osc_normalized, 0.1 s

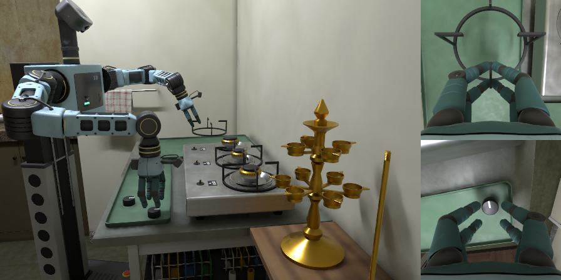R 494 -376 917, 0 0 -100, 10 -100 0, 33, tips 18 -24 131, 19 25 131, -19 25 131, -19 -24 131. L 485 290 1010, 41 11 -91, 26 -97 0, 0, tips 18 6 131, 19 -7 130, -19 -7 130, -19 7 130. Base. Camera 789 -1161 1302, -15 96 -25, 99 15 -2

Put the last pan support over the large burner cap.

[0.000, 0.000, 0.000, 0.000, 0.000, 0.000, 0.41, 0.000, 0.000, 0.000, 0.000, 0.000, 0.000, 0.000, 0.000, 0.000, 0.000, 0.000, 0.000, 0.074, -0.133, 0.056, 0.000, 0.000, 0.000, 1.00, 0.000, 0.000, 0.000, 0.000, 0.000, 0.000, 0.000, 0.000, 0.000, 0.000, 0.000, 0.000, 0.000, 0.000, 0.000]
